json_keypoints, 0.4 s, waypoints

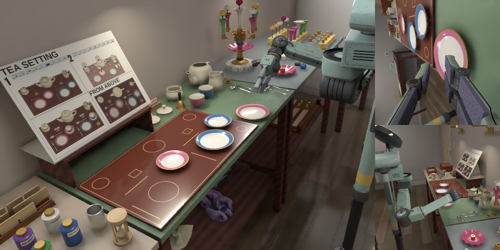R 557 -133 90, 7 87 -50, -3 -49 -87, 22. Base. Camera 120 1090 643, 49 -72 -49, -85 -51 -9
{"arm": {"points": [548.8, -236.8, 149.9, 558.0, -122.5, 108.6, 556.6, -143.3, 72.1]}, "base": [0.0, 0.0, 0.000]}

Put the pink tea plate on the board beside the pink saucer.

{"arm": {"points": [536.0, -261.6, 130.9, 543.7, -147.4, 89.4, 542.0, -168.2, 53.0]}, "base": [-0.2, -0.2, 0.000]}
